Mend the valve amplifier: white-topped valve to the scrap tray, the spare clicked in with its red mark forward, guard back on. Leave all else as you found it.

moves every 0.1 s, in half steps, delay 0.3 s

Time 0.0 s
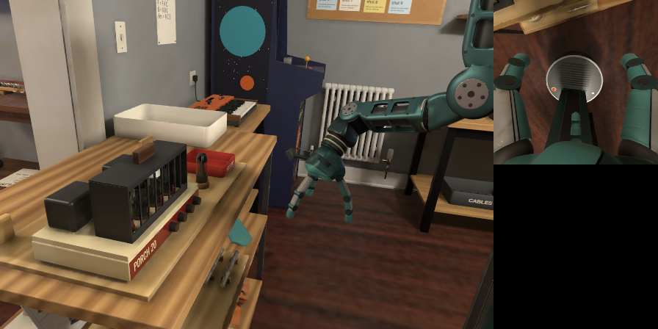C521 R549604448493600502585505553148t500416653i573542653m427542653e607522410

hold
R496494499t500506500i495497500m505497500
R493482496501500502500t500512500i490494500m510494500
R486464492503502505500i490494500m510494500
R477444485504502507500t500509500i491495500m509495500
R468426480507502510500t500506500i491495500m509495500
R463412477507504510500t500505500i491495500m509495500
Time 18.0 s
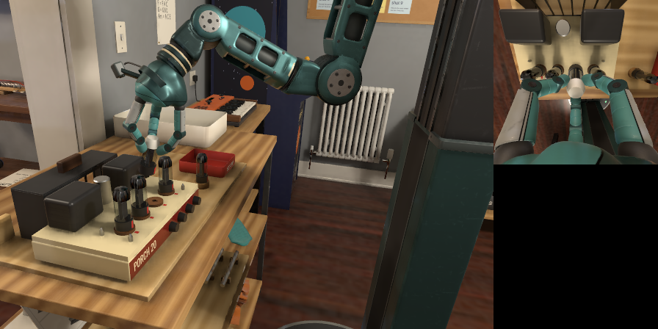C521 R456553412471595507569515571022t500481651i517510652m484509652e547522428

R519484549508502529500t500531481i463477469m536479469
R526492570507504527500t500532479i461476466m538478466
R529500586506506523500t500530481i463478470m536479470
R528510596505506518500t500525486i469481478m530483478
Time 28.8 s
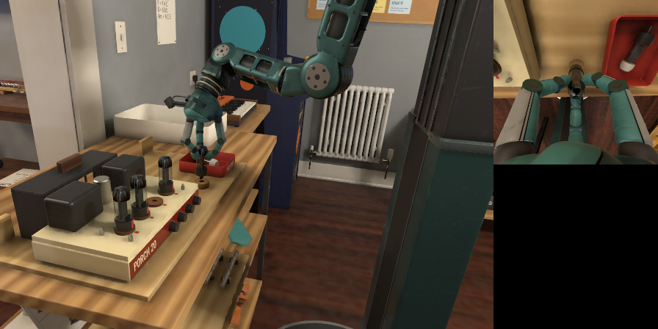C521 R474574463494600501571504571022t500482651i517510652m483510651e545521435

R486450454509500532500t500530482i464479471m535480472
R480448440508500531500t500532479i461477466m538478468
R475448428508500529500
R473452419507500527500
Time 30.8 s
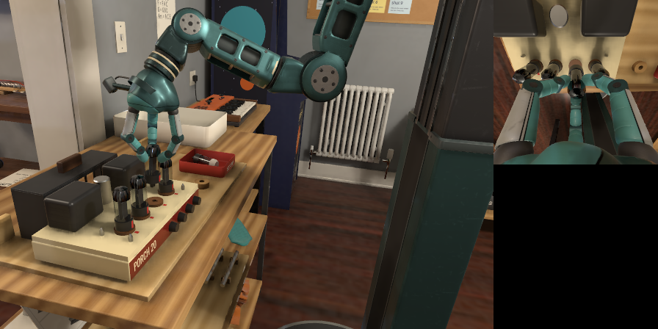C521 R455561413496600501571502570021t500482651i517510652m483510651e534520427

R500504500
hold
hold
hold
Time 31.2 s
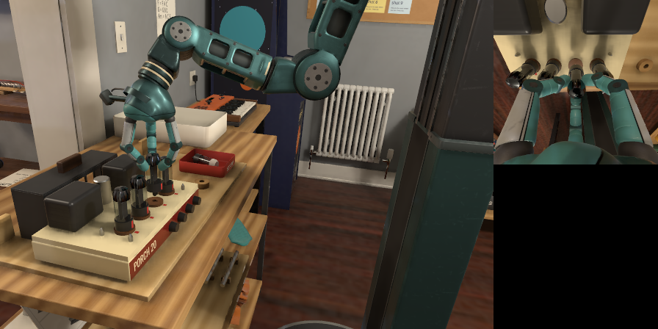C521 R456564413500600500571500570022t500482652i517510652m483510651e533519427

R498500499500498500500
R496500501
R496500501498498499500
hold
R500504500
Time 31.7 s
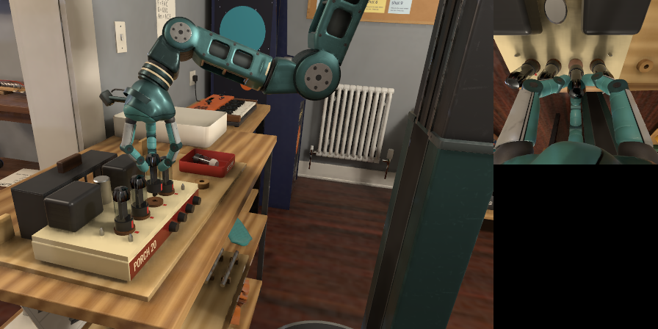C521 R455564412500600500571500571022t500482652i517510652m483510651e532519427

R500508500
R501510498
R500510500
R500512500
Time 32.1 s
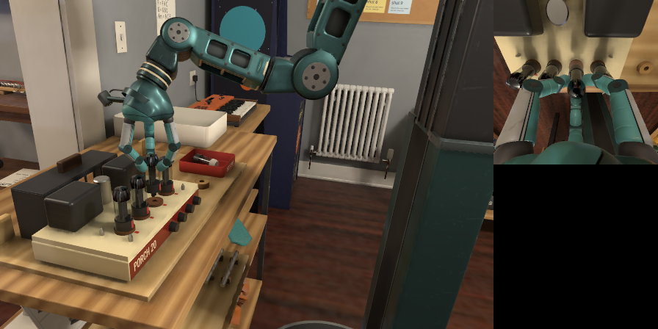C521 R455565413500600500570500571022t500482652i517510652m483510651e532519428

R502512501
R500512500
R500510500
R500510500
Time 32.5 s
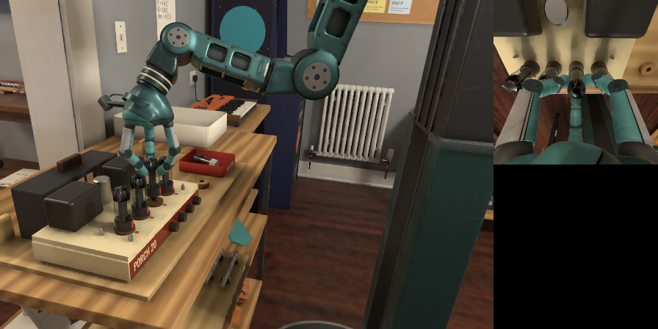C521 R455567413500600500570500571022t500482652i517510652m483510651e533519428

R500510500
hold
hold
Rt500523487i470482479
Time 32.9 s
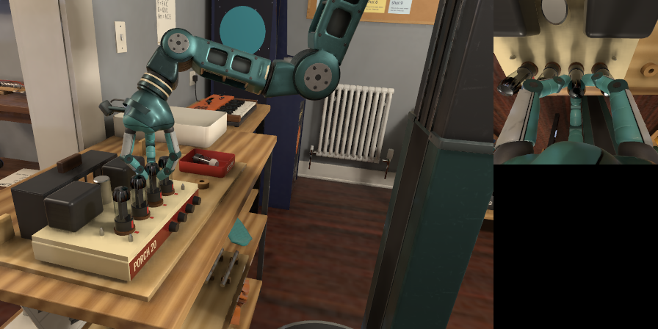C521 R455570412500600500570500571022t500482652i517510652m483510651e533519428

Ri470482479
R500502500i470482479
R500504500i470482479
R500508500
R500512500t500526485i467480475m532482477
R500518500t500529482i464478470m535480472
R500522500t500532479i461477466m538479468
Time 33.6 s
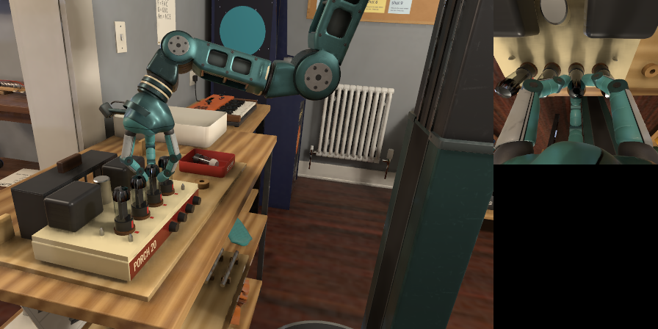C521 R455570412500600500570501571022t500482652i517510652m483510651e533519428

R500524500i461477466m538479468
R502526501t500532479i461478467m537479469
hold
hold
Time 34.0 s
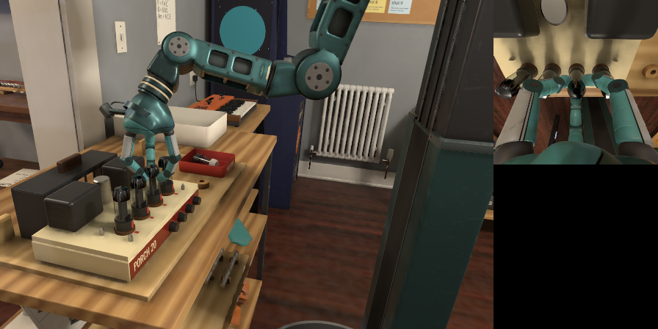C521 R455570412499600499570501571021t500483651i517510651m483510650e533519428

hold
R501512502t500517491i478487487m521488488
R501502502t500499500i499500500m501500500
R499500502i501500500m500500501
R499498502t500499500m499500500
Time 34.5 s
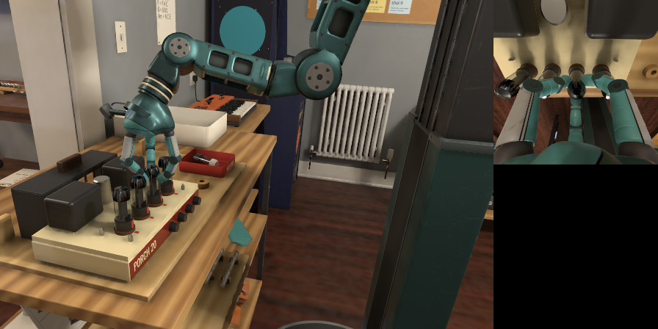C521 R455571412499600499570501571021t500483651i517510651m483510650e533519428

R499496502t500499500i501501500
Rt500498500i501501500m499501499
R500492500t500492500i506503500m494503500
R500482500t500491500m493504500
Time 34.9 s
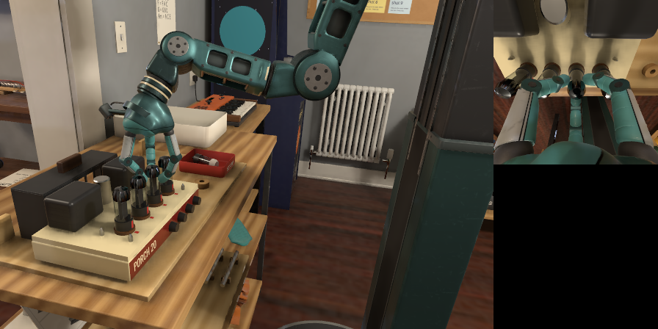C521 R455570412500600500570500571026t500480652i519511652m481511652e533520428

R498468499501500502500m494503501
R496458501503500505500t500498501m498501501
R491454502504500509500
R482456503504500516500
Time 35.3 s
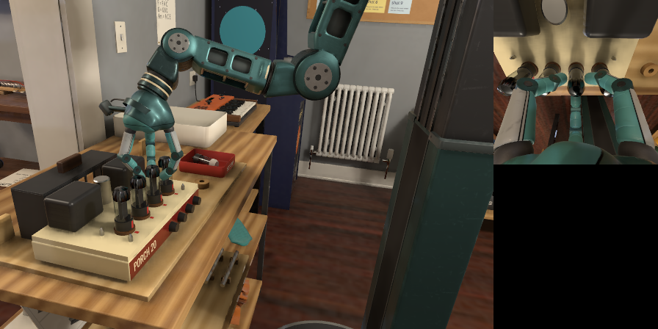C521 R455567413500600500570501571039t500472652i524514652m476514651e533519428

R473466507505500524500
R462472508508502531500t500502500i499499501m502499500
R451480511509502534500t500505498i495497498m505497498
R438488513511500534500t500501500i499499500m501499500
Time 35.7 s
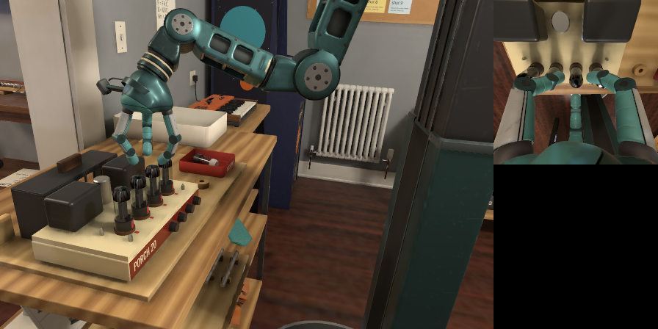C521 R451558413490599502570505571041t500471653i525514652m475515652e534520427

R424496518511500534500
R415498519510500536500
R420502518509500534500
R430502517506500529500
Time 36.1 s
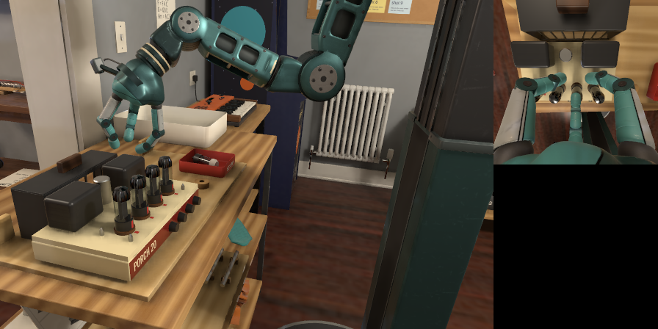C521 R439554416466594509568518572035t500474652i522513651m477513652e534520427

R451502513505500520500
R469500508502500513500
R487500502502500507500
R498500501
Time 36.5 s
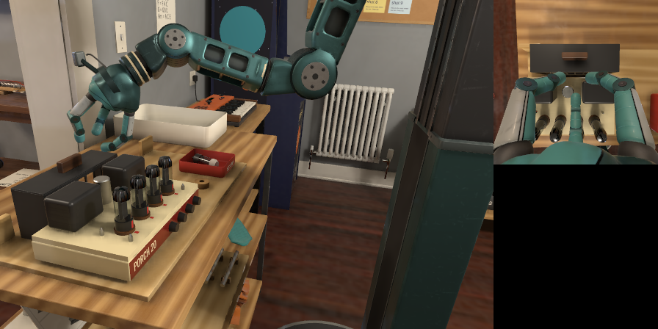C521 R423554420446583514563528573037t500473653i523514652m476514652e530519427

hold
hold
R496504501499500496500
R489508503498500491500
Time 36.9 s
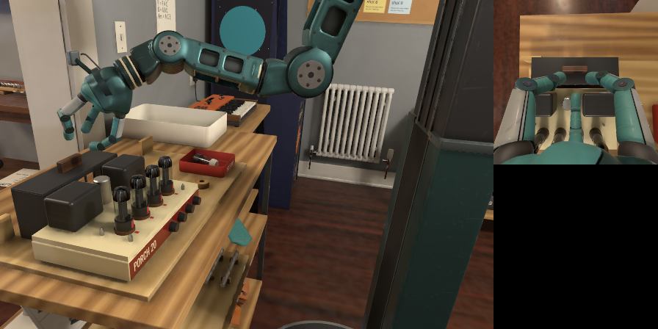C521 R420554421443581515561530573037t500473653i523514652m476514652e529518427

R477514506496500484500
R469520508493500479500
R462524508493500475500
R462528508491500472500
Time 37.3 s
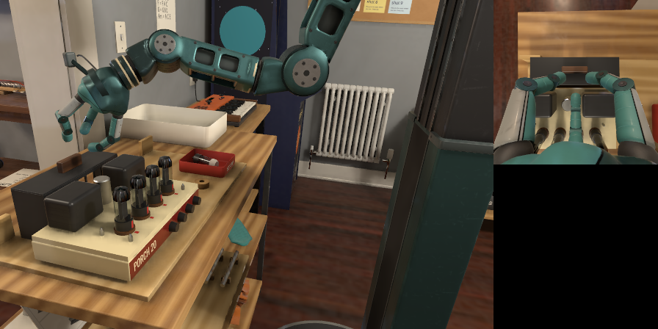C521 R418556421448584514563527573038t500473653i523514652m476514652e524517427

R469528508493500475500
R477530506495500482500
R486530504497500489500
R493526502498500493500t500503500i499499501m502499501
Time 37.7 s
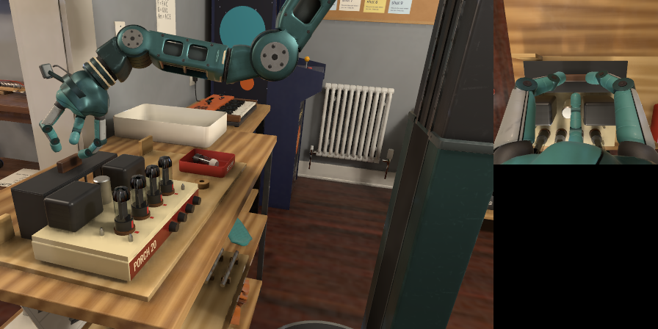C521 R410562423465593510568518571038t500473653i523514652m476514652e509509429

R498518501499500496500t500505500i497498501m504498501
R499510502499500498500t500506500i496498500m504498500
R500506500t500506500i495497500m506497500
R500502500t500505500i495497500m506497500
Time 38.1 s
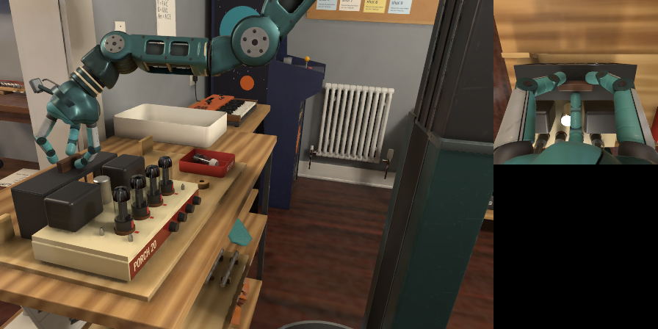C521 R408567423471595508569515571035t500475653i523513653m477513653e503505430

Rt500506500i495497500m505497500
Rt500506500i495497500m506497500
Rt500507499i495497499m501499499
Rt500507499i494497500
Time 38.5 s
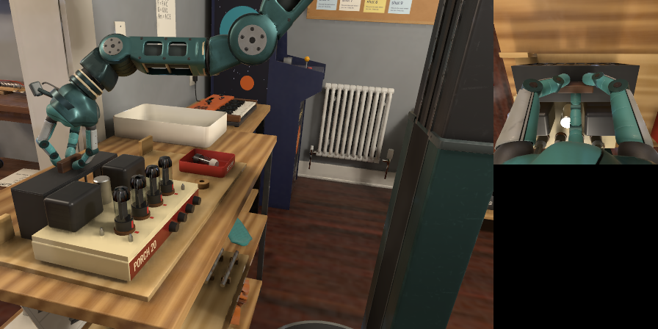C521 R408568423471596507569515571023t500481653i518510653m483510654e502505430

Rt500508498i494497499
Rt500507499i494497499
Rt500507499i494496499
Rt500507499i494497499
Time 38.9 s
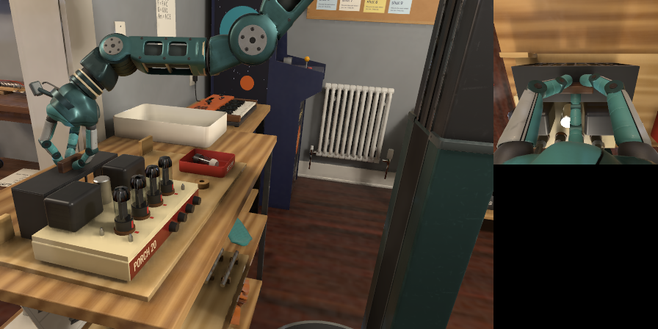C521 R408568423472596507569515571017t500486653i513508653m481511654e502505430

Rt500508499i494497499
Ri494496499
Rt500507496i493496496m509495496
Rt500514491i484490488m519489490
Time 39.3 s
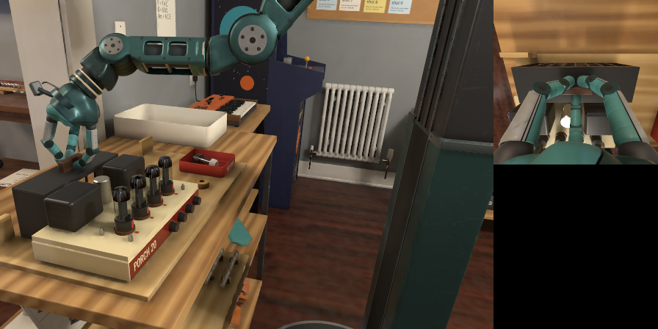C521 R408568423472596507569515571012t500490654i509505654m480511654e502505430

Rt500521486i475486480m528484483
Rt500522485i475485479m530483481
R498500501500500500500t500521486
R495498503498500491500t500518489i479488484m526485485
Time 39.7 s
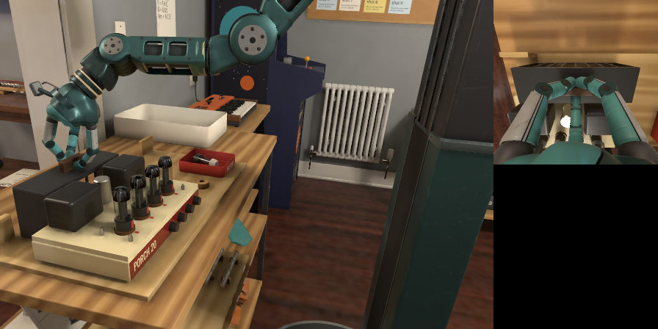C521 R409568423472596507569515571007t500493652i506504652m481511653e502505430

R491494504495500482500t500514492i483490488m522487489
R489490503494500477500t500515491i482490487m523487488
R489482503494500477500t500517489i479488484m526485485
R494474500t500519488i477487482m528484482
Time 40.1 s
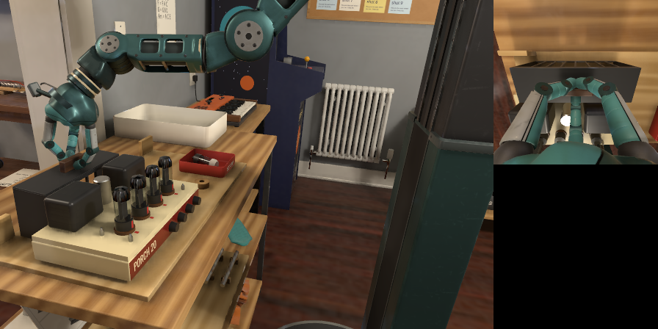C521 R408568423479598506570511571007t500494652i506503652m481511653e497501430

R498464499t500520487i476486481m529483481
R502444499
R502422499
R504404499
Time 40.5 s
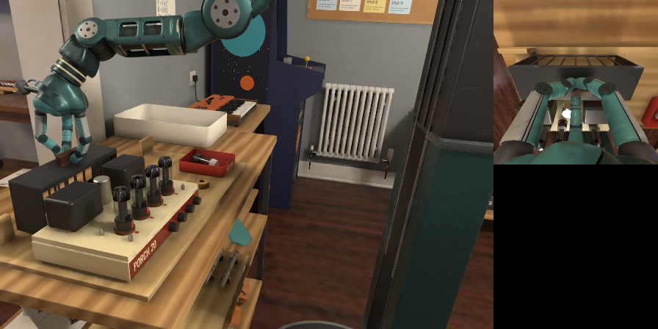C521 R407564424489599503571506571006t500494652i506503651m481511653e491494431

R507398498499500502500
R519404493501500504500
R537418486503500505500
R563438477504500507500
